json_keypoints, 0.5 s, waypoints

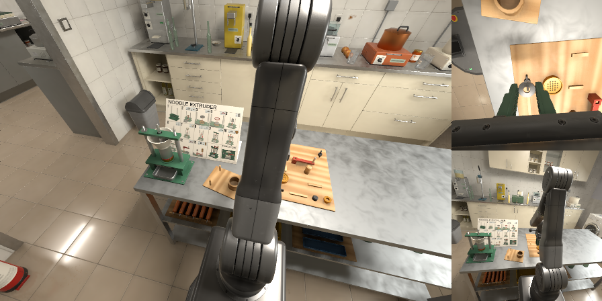R 440 -64 155, 0 -1 -100, 100 -2 0, 27. Base. Head 13 45. Camera -89 19 762, 69 16 -71, 23 -97 0
{"arm": {"points": [439.7, -62.8, 274.6, 416.1, -63.4, 154.6, 463.3, -64.2, 154.6]}, "base": [0.0, 0.0, 0.000], "head": [0.232, 0.785]}

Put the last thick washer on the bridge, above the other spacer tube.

{"arm": {"points": [447.7, 131.2, 345.2, 425.8, 131.3, 225.3, 469.0, 131.0, 225.2]}, "base": [-0.2, -0.3, 0.000]}
